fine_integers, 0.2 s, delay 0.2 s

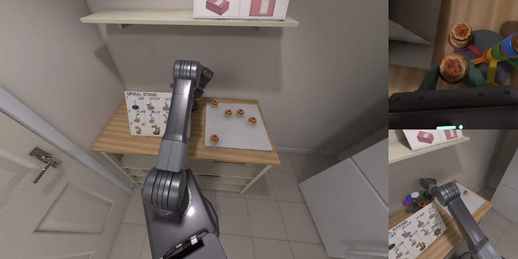R 650 -340 956, 13 49 -86, 97 -26 0, 54. Base. Head -24 50. Camera -97 -34 1578, 59 -26 -77, -41 -91 0
64995,-33959,95619,-21873,-16804,-5851,5385,0,0,0,-4205,8731

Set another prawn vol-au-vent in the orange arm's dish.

65017,-34050,94275,-21886,-16793,-5865,5310,-5,-12,1,-4217,8715
